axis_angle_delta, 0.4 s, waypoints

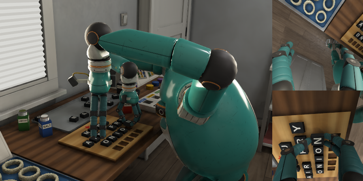R 295 -44 51, 0 1 -100, -86 51 0, 31, tips 0 -25 145, 12 24 146, -12 24 146. L 372 403 258, 0 0 -100, 0 -100 0, 126, tips 0 75 145, 12 -74 147, -12 -74 147. Base. Camera 293 1153 606, -2 -95 -32, -100 2 2

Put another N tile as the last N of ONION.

right position: 0.5 0.8 -1.4; rotation: -0.03 0.09 1.00 0.5; gripper: 1.7; thumb: 0.0 1.0 -0.3; index: 0.0 -0.8 -0.2; middle: 0.0 -0.8 -0.2
left position: 0.0 0.0 0.0
base: 0.0 0.0 0.0
